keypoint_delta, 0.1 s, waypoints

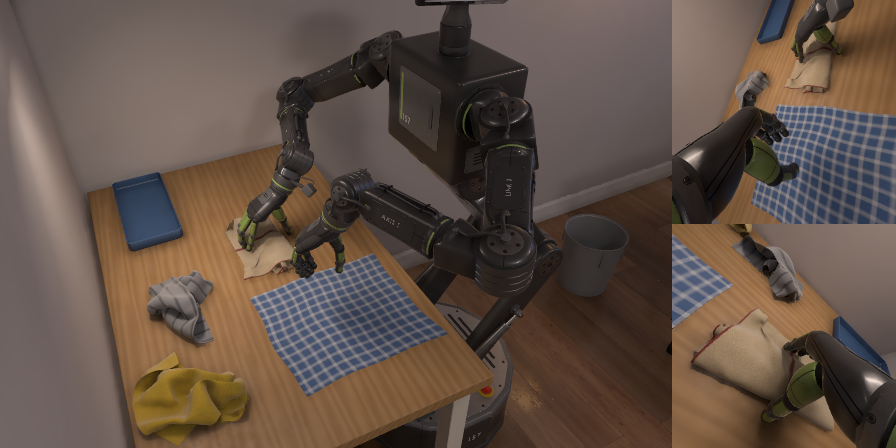R -205 874 1099, -1 100 0, -88 -1 -47, 96, tips 15 -12 123, 21 101 126, 3 107 125, -13 107 121, -28 103 103. L -51 766 865, 16 98 -6, 93 -17 -33, 44, tips 15 -17 124, 21 -77 126, 4 -76 125, -13 -77 121, -27 -79 109. Base. Camera 1672, -2 60 80, 100 4 0

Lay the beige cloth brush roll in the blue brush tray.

R500500500491500495509500505t500510501i500498500m501495500r500494500l500495502 L501500499502500499494500504t500500500i499500499m500500500l500500500 B500500500
